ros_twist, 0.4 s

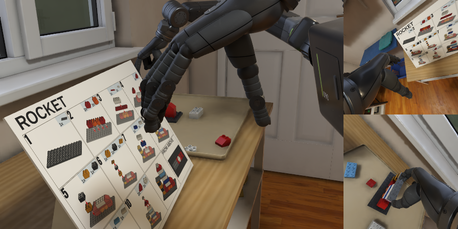R 583 -349 146, -12 1 -99, 99 -11 -12, 71, tips 16 3 125, 23 88 125, 6 90 126, -10 40 66, -21 39 59. L 399 422 279, 0 0 -100, -100 0 0, 96, tips 15 12 123, 21 -106 124, 4 -106 125, -13 -107 122, -28 -104 102. Base. Camera 400 788 406, 10 -94 -32, -99 -10 -3

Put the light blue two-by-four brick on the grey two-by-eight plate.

right_twist: {linear: {x: 0.016, y: 0.112, z: -0.042}, angular: {x: 0.01, y: -0.06, z: 1.24}}
right_gripper: {position: 0.045}
right_thumb: {thumb_x: -0.002, thumb_y: 0.024, thumb_z: 0.000}
right_index: {index_x: 0.000, index_y: -0.017, index_z: 0.000}
right_middle: {middle_x: 0.000, middle_y: -0.017, middle_z: 0.000}
right_ring: {ring_x: 0.000, ring_y: 0.000, ring_z: 0.000}
right_little: {little_x: 0.000, little_y: 0.000, little_z: 0.000}
left_twist: {linear: {x: 0.000, y: 0.000, z: 0.000}, angular: {x: 0.00, y: 0.00, z: 0.00}}
left_gripper: {position: 0.096}
left_thumb: {thumb_x: 0.000, thumb_y: 0.000, thumb_z: 0.000}
left_index: {index_x: 0.000, index_y: 0.000, index_z: 0.000}
left_middle: {middle_x: 0.000, middle_y: 0.000, middle_z: 0.000}
left_ring: {ring_x: 0.000, ring_y: 0.000, ring_z: 0.000}
left_little: {little_x: 0.000, little_y: 0.000, little_z: 0.000}
cmd_vel: {linear: {x: 0.000, y: 0.000}, angular: {z: 0.000}}
